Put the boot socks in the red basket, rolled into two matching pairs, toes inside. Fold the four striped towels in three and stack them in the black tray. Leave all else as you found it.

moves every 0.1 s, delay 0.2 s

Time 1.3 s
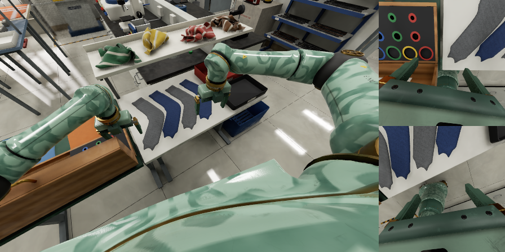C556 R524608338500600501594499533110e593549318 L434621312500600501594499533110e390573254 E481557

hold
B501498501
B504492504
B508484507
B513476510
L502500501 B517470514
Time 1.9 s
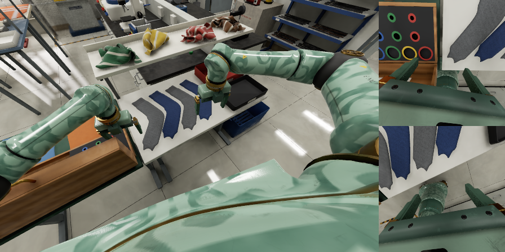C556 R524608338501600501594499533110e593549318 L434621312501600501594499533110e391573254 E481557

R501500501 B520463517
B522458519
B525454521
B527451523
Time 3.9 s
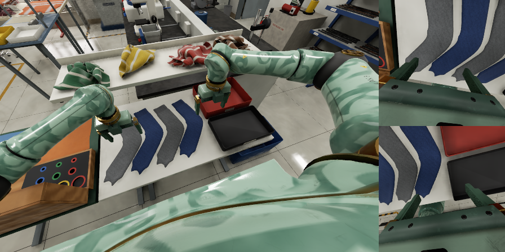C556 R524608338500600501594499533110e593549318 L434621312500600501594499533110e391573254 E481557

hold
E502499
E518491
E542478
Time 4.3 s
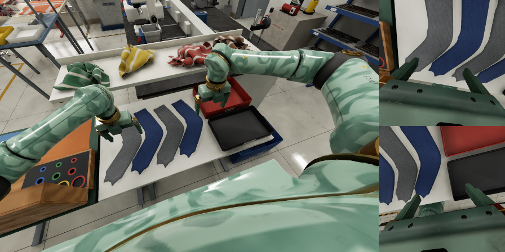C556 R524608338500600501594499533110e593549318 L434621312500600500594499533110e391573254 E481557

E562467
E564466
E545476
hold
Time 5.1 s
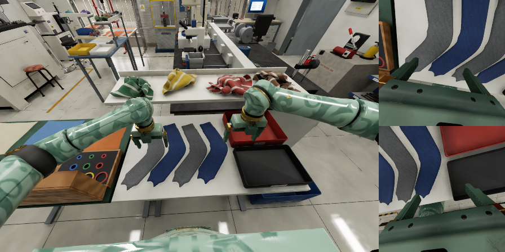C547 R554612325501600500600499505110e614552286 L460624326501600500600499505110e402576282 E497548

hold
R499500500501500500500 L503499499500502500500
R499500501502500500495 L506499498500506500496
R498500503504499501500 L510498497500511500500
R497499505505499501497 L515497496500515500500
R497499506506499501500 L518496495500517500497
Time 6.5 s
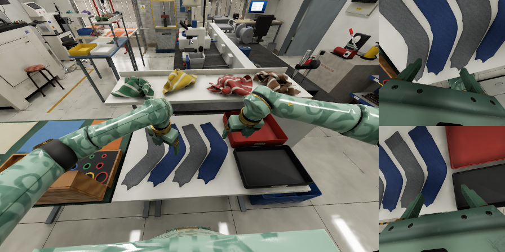C547 R551612331497598521600501510091e615554284 L478622321500600500584500446094e414578287 E497548

R496500505506499501497 L518497495500518500497
R496500506507499501500 L519497495500518500500
R497500506507499501496 L519497494500518500497
R496499506506499501500 L518496494500518500500
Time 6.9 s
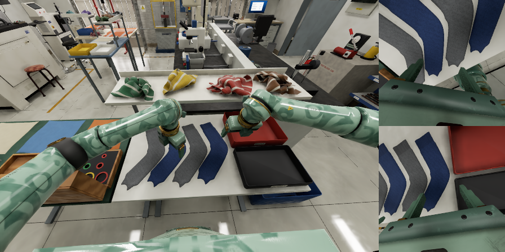C547 R549612333496596529599501511084e615555284 L485621319500600500570500428088e419578289 E497548

R496499505506498501497 L518496495500518499497
R496499505507498501500 L518497495500518499500e517505501
R496500505507499501496 L519497495500518500497
R496499506506499501500 L519497494500518500500
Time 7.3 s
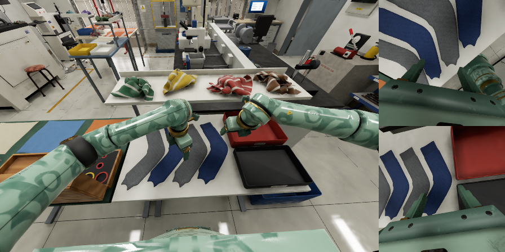C547 R548612336494592538599501514077e616556283 L493619317500600500548500412082e425578291 E497548

R496499506506499501496 L518497495500518500497
R496499506507498501500 L518497495500518500500
R496499505507498501497 L518496494500518500497
R497499505506499501500 L518496494500518500500e518503499
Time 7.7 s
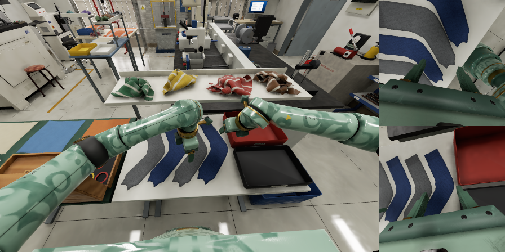C547 R546612338492588546599501515069e616557283 L501618315500600500523500403076e433579291 E497548

R497499505506499501496 L519497495500518500497
R496499505507499501500 L519497495500518499500
R495499505507498501496e500494502 L518497495501518500497
R493499505507498502500e497474510 L518497494501518500500
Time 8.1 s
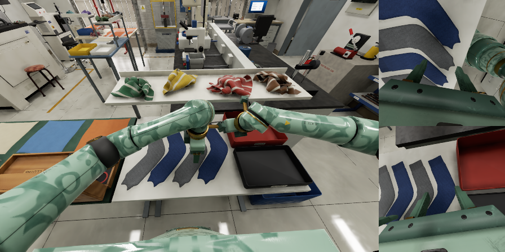C547 R545612341490583554598501518062e616559282 L508617313500600499496499400070e441580291 E497548

R495499506506499501497e496460514 L518497494500518500497
R498499504504499501500e492456514 L518496495500518500500
R501499502502500500500e491463511 L517496495500517500500
R502499500501500500500e494477506 L511498496500510499500e508497500
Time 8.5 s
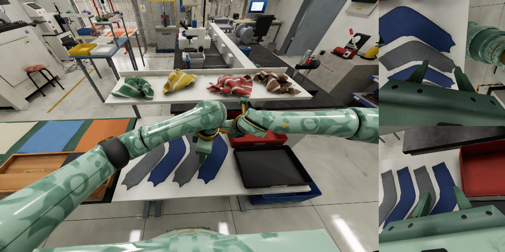C547 R543611343487578562598501520055e615550285 L516616310500600500470500405064e448580291 E497548

L503499498500503499500
hold
L499500500500500500500
hold
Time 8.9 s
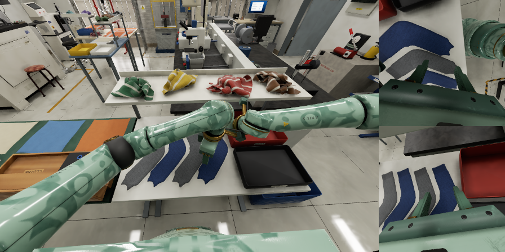C547 R543611344486577563598501520055e613540288 L520615309500600500458500409064e452579291 E497548

R501504500e499503502 L501504500e497494507
R500512500e497504504 L501511500e493491514
R500519500e493502509 L499518501e491494517
R499524500e487495513 L499523500e492500516
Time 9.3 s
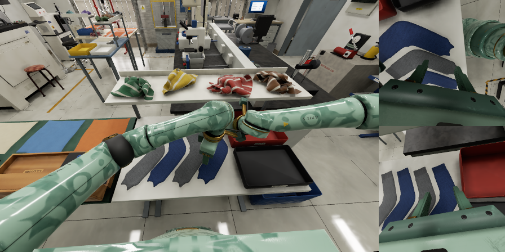C547 R543612344486577563598501520055e613539288 L520616309500600500458500409064e452577292 E497548

R500529500499500499500e486500514 L500527500e494505513
R501528501498500499500e492512510 L500524500e496508511
R501526501498500500500e498520507 L500520500e497509510
R500527501498500500500e499523506 L500519499e498510510
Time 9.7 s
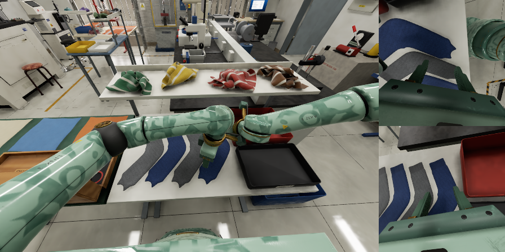C547 R543614341487577562598500521055e609531290 L520618307500600500458500409064e449568295 E497548

R500527500498500500500e499524507 L500519499e498510510
R500528500498500500500e500525507 L500519500e499510510
R500528501498500500500e500526507 L500519500e499510510
R500529501498500500500e499527508 L500520499e499509510
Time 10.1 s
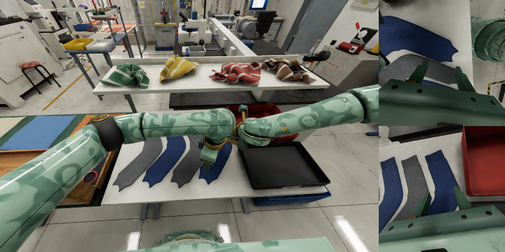C547 R543617338487579559598501520055e608531290 L520617303500600500458500409064e448564296 E497548

R500528500498500500500e499525508 L500518499e499506511
R500522500498500500500e501522506 L500514500e500503512
R500512500e501514504 L500507500e500496509
Re500505501 Le500493504
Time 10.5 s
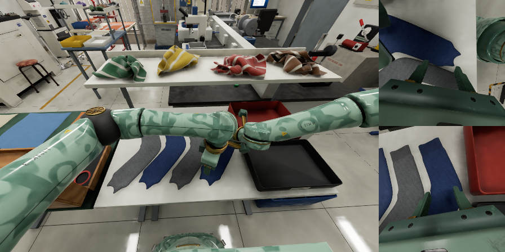C547 R544620334487581557598502520055e608533289 L520616299500600500458500409064e448558297 E497548

hold
L500500498
hold
hold
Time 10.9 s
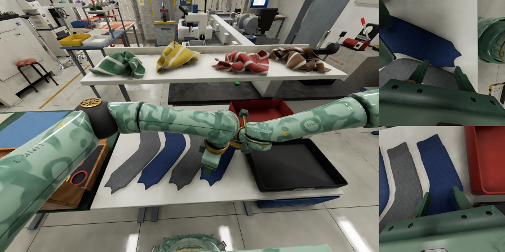C547 R544619334487581557598502520055e609533289 L520615298500600500458500409064e448554298 E497548

R499500502
R498499506501500500497 L500499499500500500497
R496499512502500500500
R497499511502500500500
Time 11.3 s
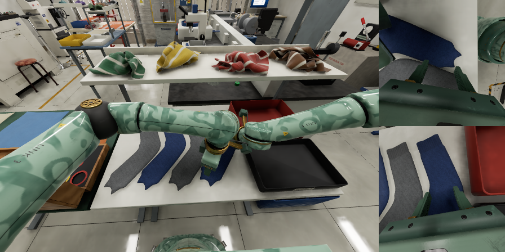C547 R543620334487581557598502520055e608534289 L520615298500600500458500409061e448554298 E497548

R498499505
hold
hold
hold
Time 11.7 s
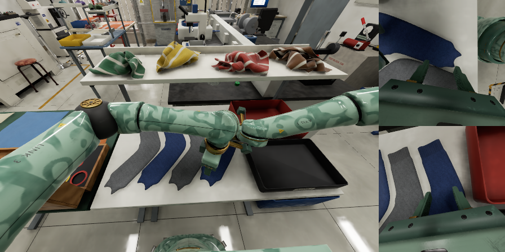C547 R542619338487580558598502520052e607534290 L520615298500600500458500409061e448554298 E497548

R498500504500499500500
R496500509501497500500e499507501
R493499517501494500500e499512501
R491499525500492499500e497509503
R489499530500491499500e490503507 L500501500
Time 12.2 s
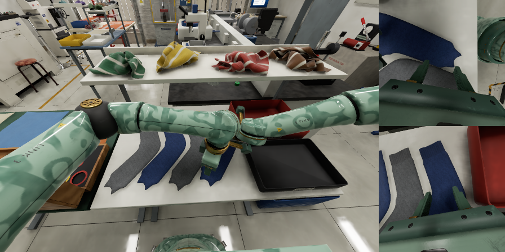C547 R541619340485580558597501523052e607536290 L520615298500600500458500409061e448554298 E497548

R488500530501491500500e486500509 L501502499
R489501529503492501500e486502509 L502505498500502500500
R492503527504495501500e489507507 L504509498501505500500
R494505524504498502500 L506513497501507500500
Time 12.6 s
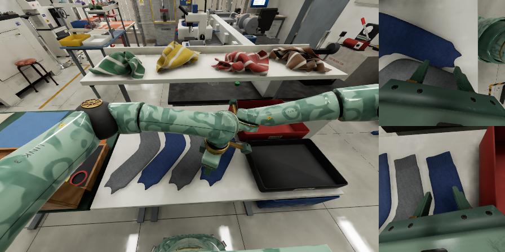C547 R537619352479580556594500534052e603537293 L521615298500600500458500409061e449554298 E497548

R495506522505500502500 L507516497500507500500
R496506520506500502500 L507516497500507500500
R497506518505500502500 L507514497500507499500
R498504513504500502500 L505511497500505499500
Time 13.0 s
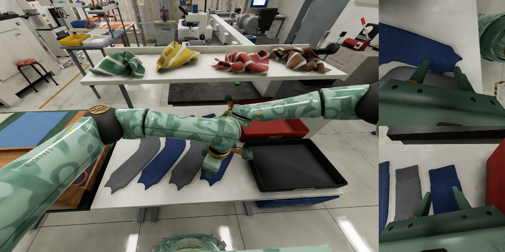C547 R534622363475575561592500538052e598542296 L523621297500600500449500414061e452560296 E497548

R499502508 L503507498500503500500
hold
hold
hold
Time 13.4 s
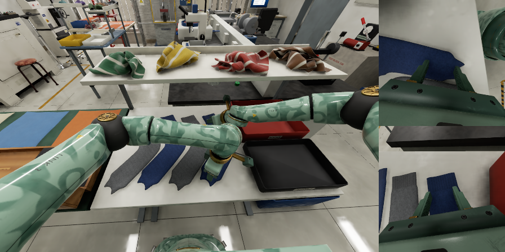C547 R534624368474572564592500538052e597545296 L525625296500600500444500417061e453562295 E497548

R500500500
hold
hold
L500499499
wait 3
R499500499 L499502499
R499502499 L499504499
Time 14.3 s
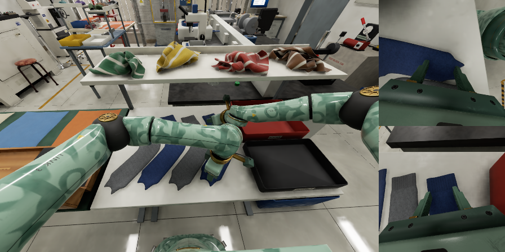C547 R534624369474572564592500538052e597545296 L525625296500600500444500417061e453562295 E497548

R500503499 L500505500
R500502500 L500504500501500500497
R500501500 L500503500501500500496
R500500500500500500497
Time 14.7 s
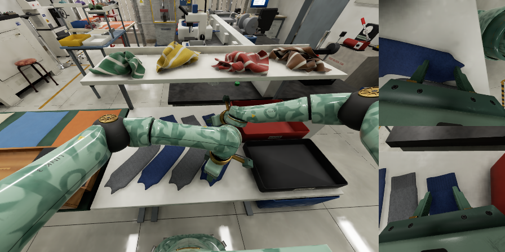C547 R534625369474572564592500538052e596546297 L525627296500600500444500417061e453563295 E497548

L499503500499500500503
R500499500500500500490
hold
R500500499501500500510
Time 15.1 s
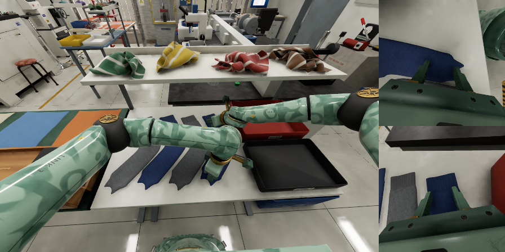C547 R534625369474572564592500538040e596546297 L525627296501600500444500417060e453564295 E497548

hold
hold
hold
hold
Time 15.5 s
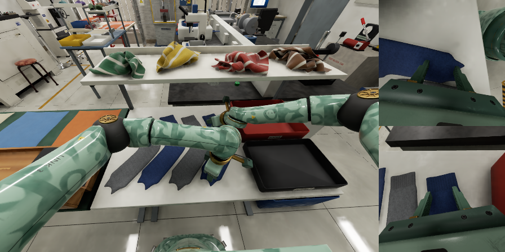C547 R534625369474572565592500538051e597547297 L525627296501600500444501417060e453564295 E497548

R500500500
R500501500
hold
hold
R500500500
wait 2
R500501500
hold
R500501500
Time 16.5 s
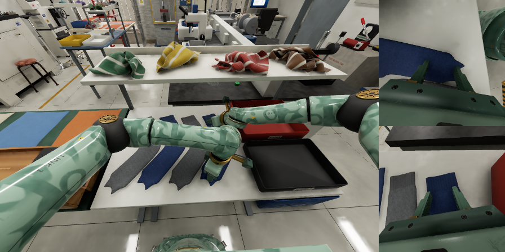C547 R534626369474572565592499538051e597547297 L525627296501600500444501417060e453564295 E497548

hold
hold
R500502500
R500503500
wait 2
R500503500499500500494 L500502499500500501493
R500503500499500500490 L500501499500500501490
R500503500499500500490 L500501500500500500490
L499501500500500500495
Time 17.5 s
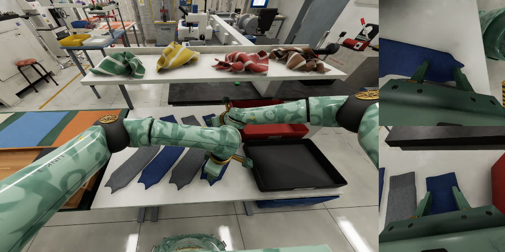C547 R534626369474571565592499538047e597548297 L525627296500600500444501417060e453564295 E497548

hold
hold
hold
R500503499499500500495 L500501500500500500493
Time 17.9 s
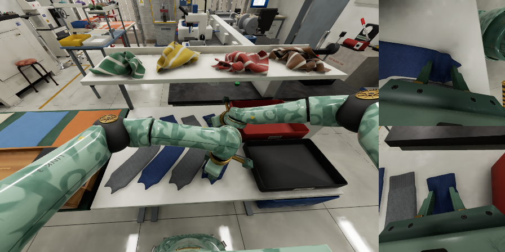C547 R534626369474572565592499538037e596547297 L525627296500600501444501417045e453563295 E497548

hold
R500503500500500500497
hold
hold
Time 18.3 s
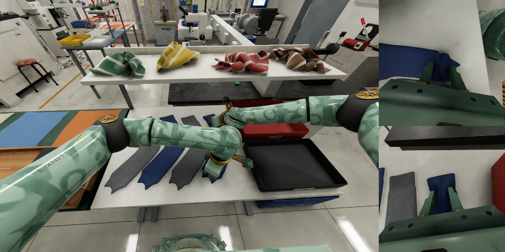C547 R534626369474572565592500538032e596547297 L525627296501600501444501417038e453563295 E497548

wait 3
R500503499499500500503
hold
R500503500499500500497
hold
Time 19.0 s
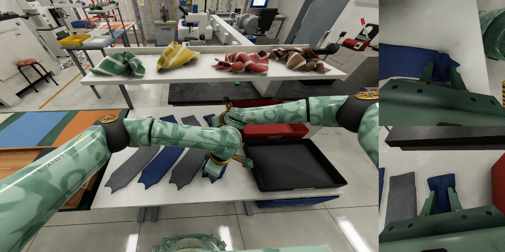C547 R534626369474571565592499538032e597548297 L525627296500600501444501417038e453563295 E497548

hold
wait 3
R500503499500500500503
hold
hold
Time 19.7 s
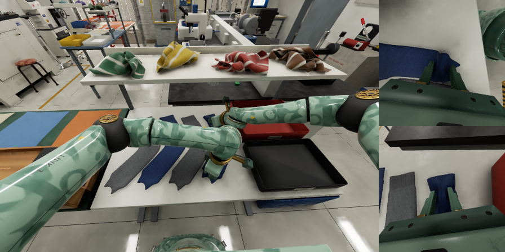C547 R534626369474572565592500538029e597548297 L525627296500600501444501417038e453563295 E497548

R500503500499500500497
hold
hold
hold
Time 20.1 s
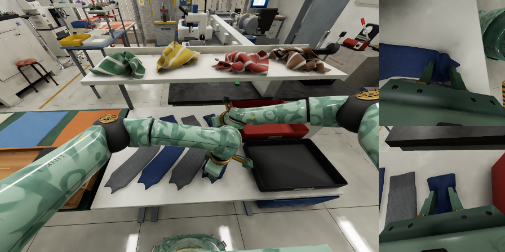C547 R534626369473571565592499538029e597548297 L525627296500600501444501417038e453563295 E497548

hold
hold
R500503499499500500503
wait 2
R500503500500500500497
hold
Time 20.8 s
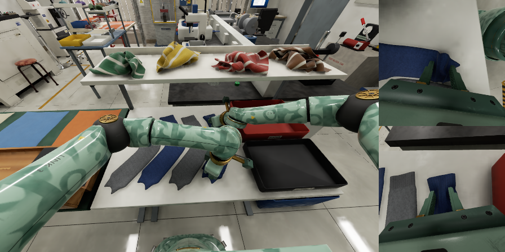C547 R534626369473572565592500538032e597547297 L525627296500600501444501417038e453563295 E497548

hold
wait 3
R500503500499500500503
hold
hold
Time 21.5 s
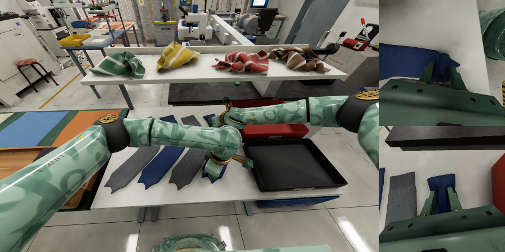C547 R534626369473571565592500538029e597548297 L525627296500600501444501417038e453563295 E497548

R500503499499500500497
hold
hold
hold
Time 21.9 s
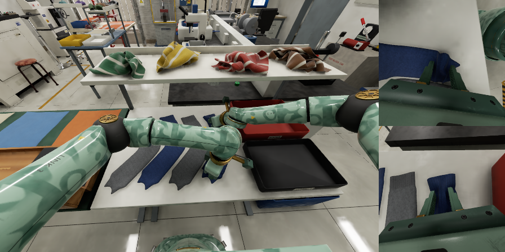C547 R534626369473572565592500538029e596547297 L525627296500600501444501417038e453563295 E497548

hold
hold
R500503499500500500503
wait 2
R501503500499500500497
hold
